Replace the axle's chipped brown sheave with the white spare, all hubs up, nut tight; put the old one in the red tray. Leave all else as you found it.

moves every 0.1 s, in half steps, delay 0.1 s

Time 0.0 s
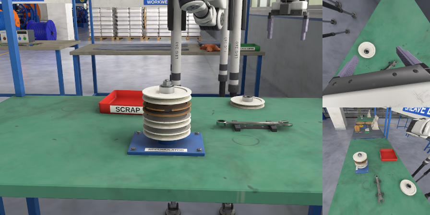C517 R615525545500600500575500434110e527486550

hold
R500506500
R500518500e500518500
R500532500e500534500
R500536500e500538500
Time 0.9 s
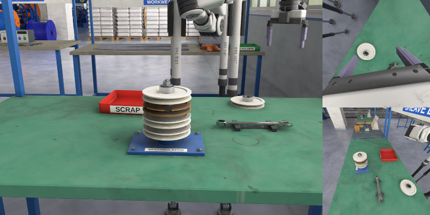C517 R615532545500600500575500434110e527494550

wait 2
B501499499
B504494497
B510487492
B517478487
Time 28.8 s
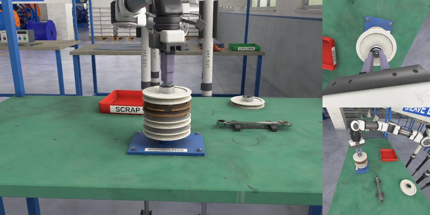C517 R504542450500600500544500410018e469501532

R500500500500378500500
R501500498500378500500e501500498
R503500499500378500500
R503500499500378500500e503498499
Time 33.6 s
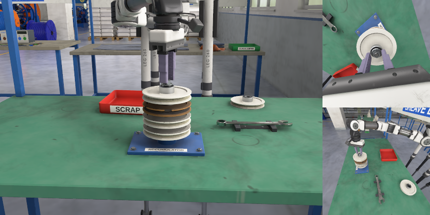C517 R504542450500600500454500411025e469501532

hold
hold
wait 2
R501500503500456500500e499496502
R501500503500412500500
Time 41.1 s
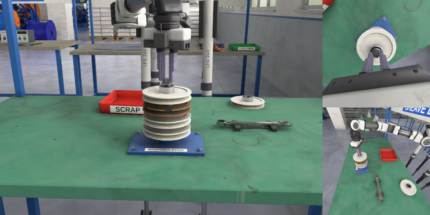C517 R504541451500600500594500467018e469502532

R503500499500378500500e501502498
R503500499500378500500
R503500499500378500500e503498499
R503500499500378500500
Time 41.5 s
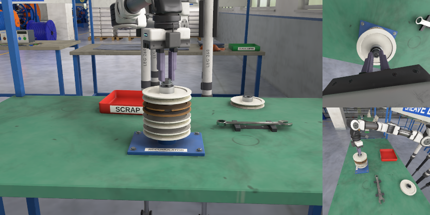C517 R504541451500600500585500553018e469503531

R504500500500376500500
R504500500500376500500e501498498
R504500500501378498500
R504500500501378498500
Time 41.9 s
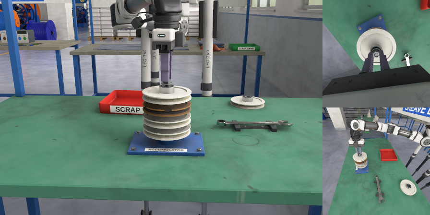C517 R504541450500600500512500599018e469503531

R504500500500376500500e501502498
R504500500500376500500
R503500502501378498500e501500498
R503500502501380498500
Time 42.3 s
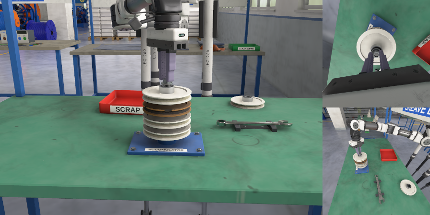C517 R504541450500600500430500571018e469504531

R503500502500384500500
R503500502500398500513e501498498
R503500502503436499500
hold
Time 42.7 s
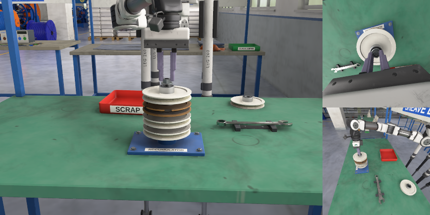C517 R504541450500600499400500502018e469504531

R503500502500496500500
hold
hold
R498500499500508500500
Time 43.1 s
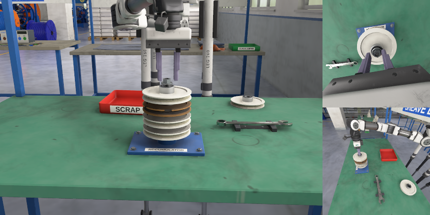C517 R504541450500600500400500497031e469504531

R500500500500542500500
R500500500500582500500
R500500500500608500500e500496500
R500500500500618500500
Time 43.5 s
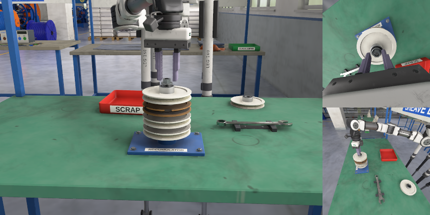C517 R504541450500600500407500537031e469504531

R500500500500622500500e499498502
R500502500501622498500
R500500500500622500500e499496502
R500500500500622500500
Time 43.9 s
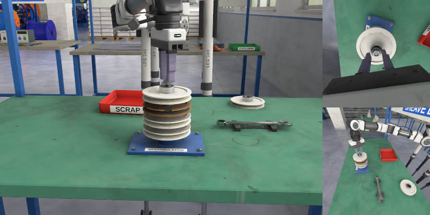C517 R504541450500600500469500595031e469504531

R500498500500622500500e499496502
R500500500500622500500
R500500500500622500500e500496500
R500500500500622500500
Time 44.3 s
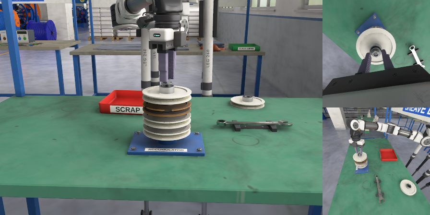C517 R504541450500600500555500584031e469503531

R499500502500622500500e499492502
R500500500501622498500
R500500500500624500500e500496500
R500500500500622500500
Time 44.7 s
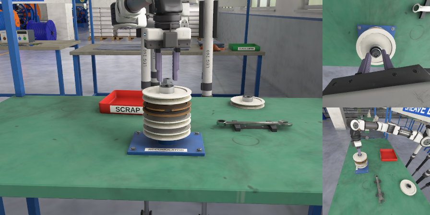C517 R504541450500600500600500509031e469502531

R500500500500622500500e499496502
R500500500500622500500
R500500500500622500500e502490501
R500500500500622500500
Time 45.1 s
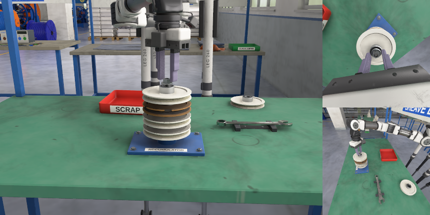C517 R504541450500600500570500428031e469502531

R500498500500622500500
R500500500500622500500e499496502
R500502500500616500500
R500500500500602500469
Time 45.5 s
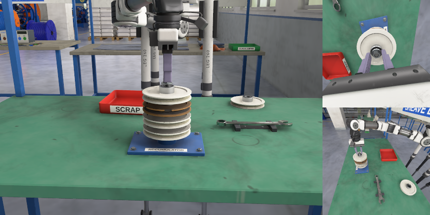C517 R504541450500600500488500401031e469501532

R500500500500562500500
R500500500500524500500
R500500500
hold
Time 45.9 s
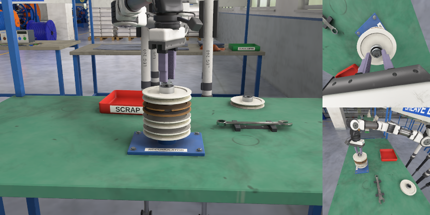C517 R504541450500600500452500412027e469501532

hold
hold
hold
R501500503500456500500e498492503
R501500503500412500500
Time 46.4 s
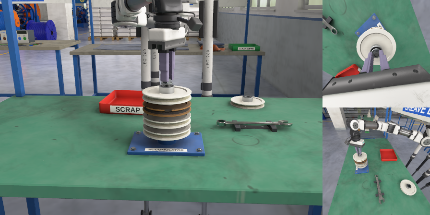C517 R504541450500600500454500411018e469501532

R502500501500388500500
R502500501500380500500e498506499
R502500501500378500500
R500500500500378500500e500500500
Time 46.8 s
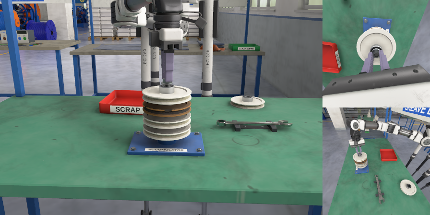C517 R504541450500600500534500406018e469501532

R500500500500378500500
R501500498500378500500
R501500498500378500500e501502498
R501500498500378500500
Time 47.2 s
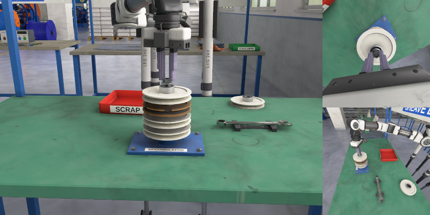C517 R504541451500600500594500467018e469502531

R503500499500378500500e500502500
R503500499500376500500
R503500499500376500500e503498499
R504500498500378500500
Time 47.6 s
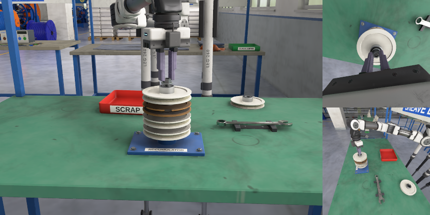C517 R504541451500600500585500553018e469503531

R504500498500378500500
R504500500500378500500e501498498
R504500500501378498500
R504500500501376498500
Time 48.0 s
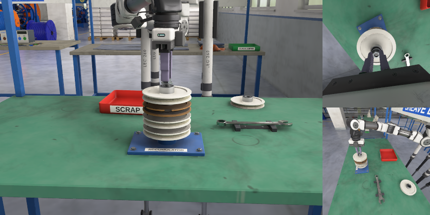C517 R504541450500600500512500599018e469503531

R504500500500376500500e501500498
R506500501501378498500
R506500501501378498500
R505500503501378498500e500502500
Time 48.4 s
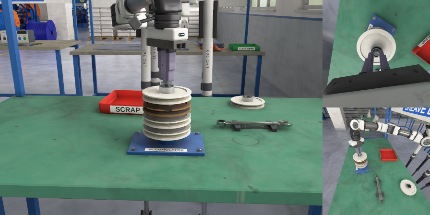C517 R504541450500600500430500572018e469503531

R505500503501384498500
R503500502501398498513
R503500502501436498500
hold
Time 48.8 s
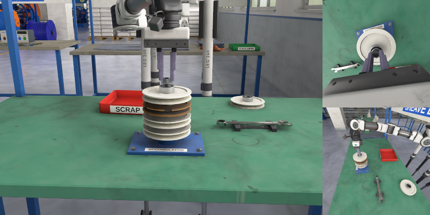C517 R504541450500600500400500502018e469504531

R503500502502496501500
hold
R499500502
R499500502501508498500
